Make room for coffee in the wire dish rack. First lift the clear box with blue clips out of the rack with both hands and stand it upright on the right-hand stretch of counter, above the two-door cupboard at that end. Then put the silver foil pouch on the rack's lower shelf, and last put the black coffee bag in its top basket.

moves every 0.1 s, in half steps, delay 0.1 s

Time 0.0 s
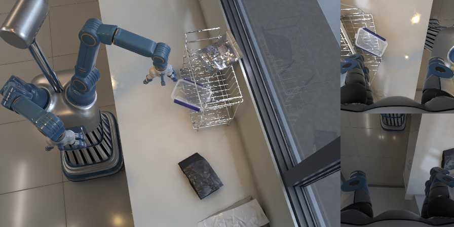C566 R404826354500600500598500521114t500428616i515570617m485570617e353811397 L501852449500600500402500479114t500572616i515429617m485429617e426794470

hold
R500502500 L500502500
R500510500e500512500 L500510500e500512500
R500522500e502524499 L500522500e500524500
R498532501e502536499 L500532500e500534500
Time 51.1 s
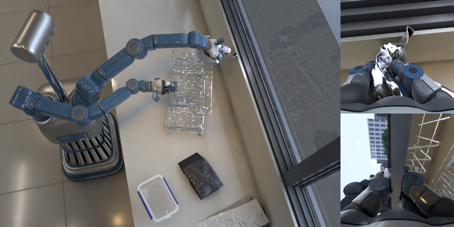C566 R517890458600500503500600500000t500499613i517501616m481500615e398897415 L584878507576564511516498401002t500498612i499468615m473479609e469866499

R474510469 L528524512m510503502
L515510507
R490510482500498500500
hold
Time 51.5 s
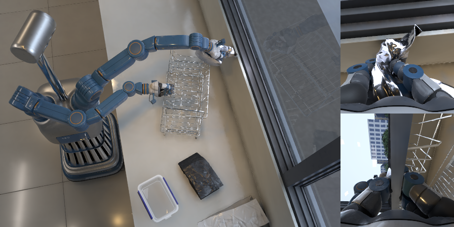C566 R514890455600500503500600500000t500500613i517500616m481500615e396897409 L586881508578562513516499401004t500498612i503467616m475475612e470868499

hold
hold
hold
hold
L519508489503506491500
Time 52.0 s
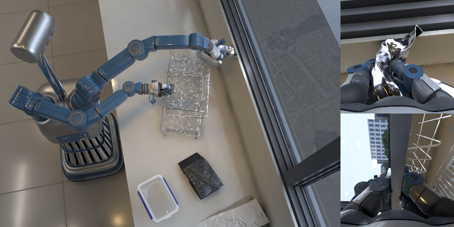C566 R514890455600500503500600500000t500500613i517500616m481500615e396897409 L586881508578562513516500401004t500498612i503467616m475475612e470868500

R489510484 L526508467503510491500
R488510482 L530506455503514491500
L532506451502514489500
R488510486 L530508452502512489500
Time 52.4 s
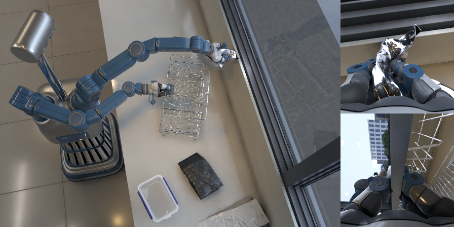C566 R513890454600500503500600500000t500500613i517500615m481500615e396897408 L589881501579560509511500401005t500498612i504467616m475473612e471869498

R486510490 L528506456502512489500
L524506471
Lm509507500
hold
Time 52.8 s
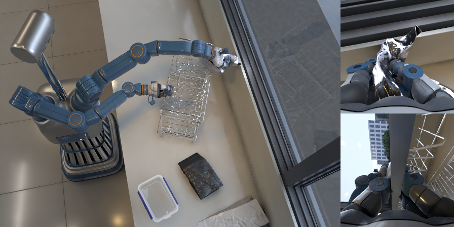C566 R513890453600500502500600500000t500500613i517500615m482501616e396898407 L591881494581559505506501400005t500498612i504467616m476472613e473869495

hold
hold
hold
hold
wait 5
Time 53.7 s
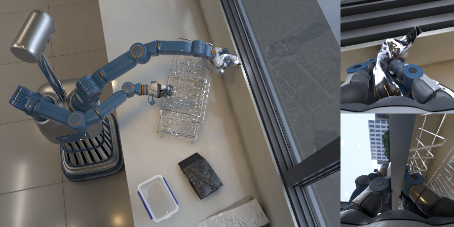C566 R513890453600500502500600500000t500500613i517500615m482501616e396898407 L591881494581558505506501400006t500498612i504467616m480471614e473870496

hold
Lt500488489
hold
hold
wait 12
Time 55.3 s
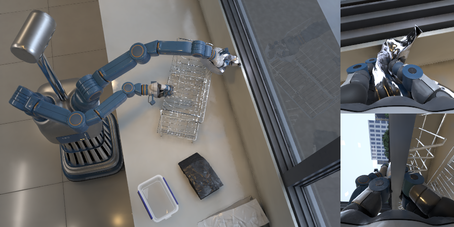C566 R513890453600500502500600500000t500500613i517500615m482501616e396898407 L591881494581558505506501400005t500496611i504467616m481470615e473870495

hold
L512506499
hold
hold
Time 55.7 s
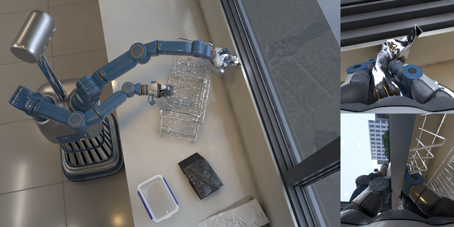C566 R513890453600500502500600500000t500500613i517500615m482501616e396898407 L591881494581558505506501400005t500496610i504466616m481470615e473870496

hold
hold
hold
hold
Lt500490491
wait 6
R483510492 L510506515500498493500t500490490
R472510488 L506506530500492493500
R465510485 L503504539501490494500
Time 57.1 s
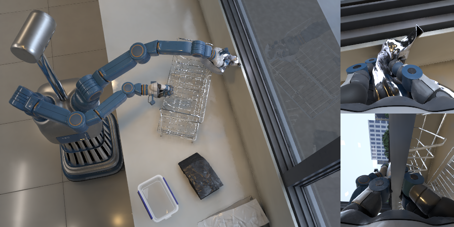C566 R512890453600500502500600500000t500500613i517499615m482501616e396898407 L591881495581558506507500400005t500496610i504466616m481470615e472869496

R465510480 L502506545502490496500i512514496
R466510479 L503506547503490493500t500491492
R467510477 L504506545504492492500
R471510476 L510508536
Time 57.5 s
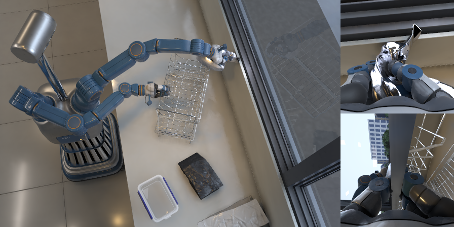C566 R508890453600500503500600500000t500499613i517500615m481501616e394898403 L589880501580559513517499401002t500495609i499467615m477474613e471868498

Le501508504
L517512522504502492500t500490490
hold
hold
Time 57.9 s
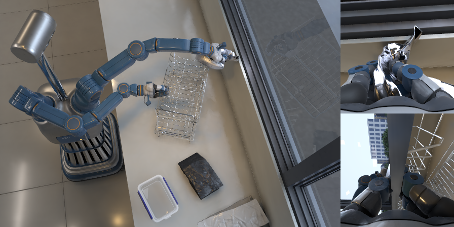C566 R507890453600500504500600501000t500499613i516500615m481502616e393898402 L588880503579559515520498402002t500496611i499468615m475476612e470867498

hold
hold
hold
L515508519
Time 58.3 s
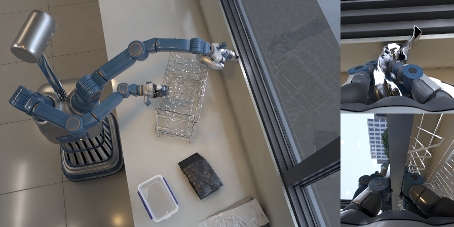C566 R507890453600500504500600501000t500499613i516500615m481502616e393898401 L588881503579559515520498402002t500496610i499468615m475475612e470867498

Lt500490491
hold
hold
hold
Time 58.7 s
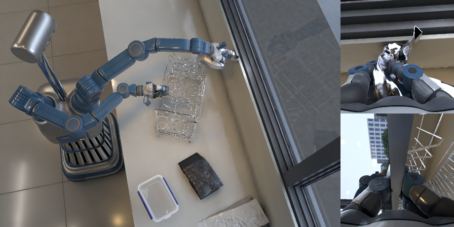C566 R506890452600500504500600501000t500499613i516500615m482502616e393898401 L589881504579559515520499402002t500496610i499468615m476474613e470867498

hold
hold
hold
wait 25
R491508480497496499500 L506504523505494494500
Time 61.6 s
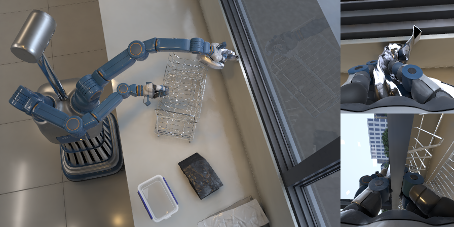C566 R506890452600500504500600501000t500499613i516500615m482502616e393898401 L589881504579559515520499402002t500495610i499468615m475474613e470867498

R498506479497492499500 L497502531505486494500
R504506481499490498500 L490502538505478494500
R510506483499486498500 L483498546504472495500
R515506487497484499500 L480498548504468495500
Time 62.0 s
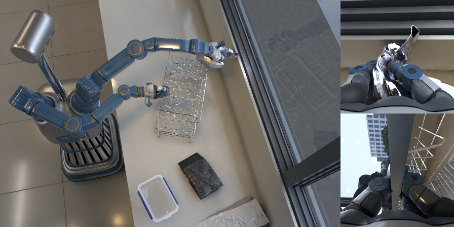C566 R508890452600500510500600501000t500499613i517499615m482501616e393898400 L585880508577559526533499406002t500495610i501467616m476473614e468863498

R516504489497486499500 L476498550503468498500
R518504490497486499500 L472496548502472499500
R519502492499484498500 L470496548502474499500m506508498
R519502492499484498500 L468496546503476501500
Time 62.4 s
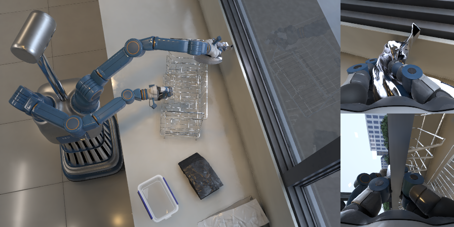C566 R513890451598500520500600501000t500499613i517499615m482501616e393896402 L579879516568559543554499416003t500495610i504467616m479471615e465859499

R517502493497486499500 L467496544501478502500
R513500494497490499500 L469496540501482502500m505509497
R510500493498494501500 L473496535501486502500
R504500492498496501500 L484498523502492499500
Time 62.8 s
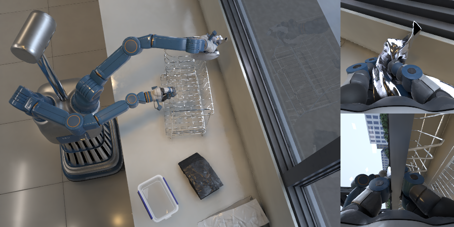C566 R516890451596500528500600501000t500500613i517499615m482501616e394895403 L573878522561560552565500424004t500495610i505466617m480471616e464857499

L495498513502496499500
hold
hold
hold
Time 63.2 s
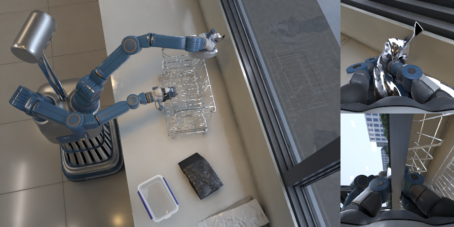C566 R517890451595500530500600501000t500500612i517500615m482501616e394894404 L571878524558561554568499427004t500495610i505466617m481470616e463856500

hold
Ri497487490m503487491
hold
hold
hold
Rm504485489
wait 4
R498500494t500510492i498490493m502489493 L503502498503508498500
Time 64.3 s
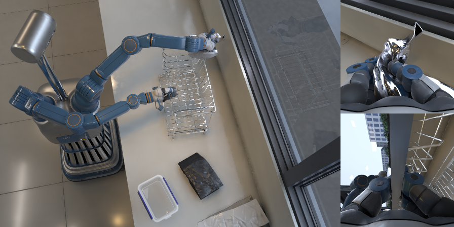C566 R517890451595499530500600501000t500500613i517500615m482501616e394894404 L571878524558561554568500427004t500495610i505466617m481470616e463856500

R499498496t500504498i499497498m501496498 L506502491503518498500
R499498498t500499500i500501500m500501500 L510502483502526499500
R500498500t500499500i500501501 L514504478502530499500e484496516
Rt500498500i500501501m500501501 L514504474503532498500
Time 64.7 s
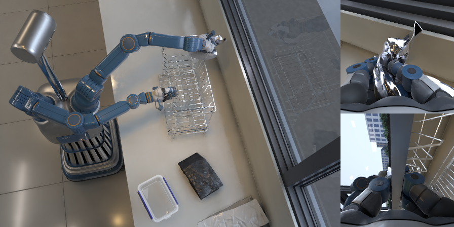C566 R517890451595500530500600500000t500499613i518501616m481503617e394894404 L572878521566561545557499418004t500495610i505466617m481470616e461856502

R500498500t500497500i499502502 L514502471503534498500
Rt500492501i499506503m501505502 L514504471502534499500
Rt500483502i498516501m502513500 L514502474501530497500
Rt500476504i498527499m503523496 L511502480501524497500
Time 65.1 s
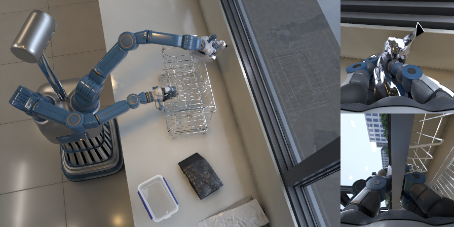C566 R517890451595500530500600500000t500496612i518501616m482505618e394894405 L575879515575560529536500407004t500495610i506466617m482469616e458857506

R496500498t500479503i497537497m503527495 L509502484501518497500
R475502493t500482501i497540495m502523499 L509504492
R450502488t500487500i498529496m501516501 L507504495501504497500
R430498497500498500500i500507502m501508502
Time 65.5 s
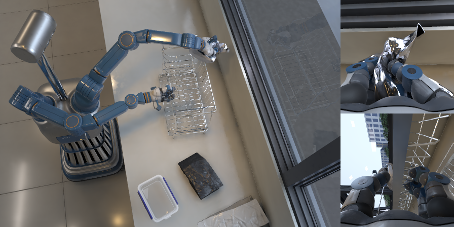C566 R513889450596500530500600500034t500474616i515534614m484527615e393894402 L576879512577560521527500404004t500495610i506466617m482469616e458859508

R426494519500496500500i501495504m500503502
R445492557500492500500i501490504m500501501
R468490588500490500500
R479488597500490500500i500495501
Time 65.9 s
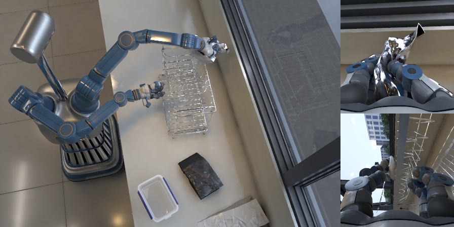C566 R499888457594500533500600500044t500467615i515535617m485532617e387895392 L576879512578559521526500403004t500495610i506466617m483469617e458859508

R480488591500490500500
R484492572500492500500
R489494551
R495496528500498500500 L504502499
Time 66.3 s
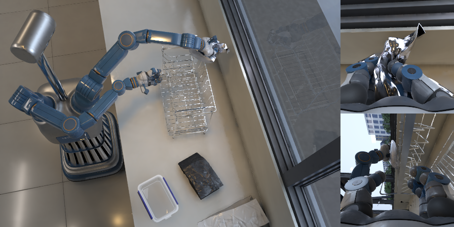C566 R495886475592500539500600500042t500467615i515532617m485532617e391893398 L576879512578559521526500403004t500495609i506466617m483468617e458859508

hold
hold
hold
hold
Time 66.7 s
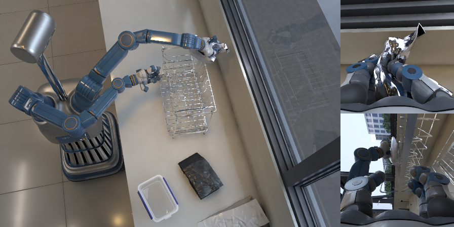C566 R495885477592500540500600500042t500467615i515532617m485532617e392893400 L576879512578560521526500403004t500495609i506466617m483468617e458859508

hold
hold
R503502501
hold
hold
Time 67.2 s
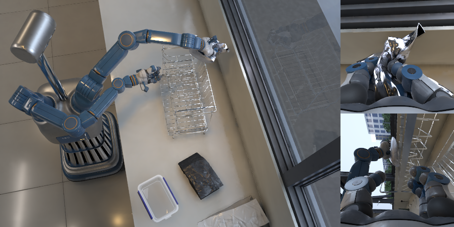C566 R495886477592500540500600500042t500467615i515532617m485532617e392893400 L576879512578559521526500403004t500495609i506466617m483468617e458859508

hold
R502500499
hold
hold
hold
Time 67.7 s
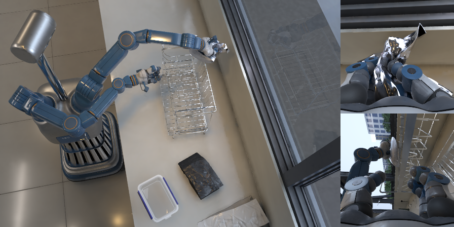C566 R495886477592500540500600500042t500467615i515532617m485532617e392893400 L576879512578559521526500403004t500494609i507466617m483468617e458859508

hold
hold
hold
hold
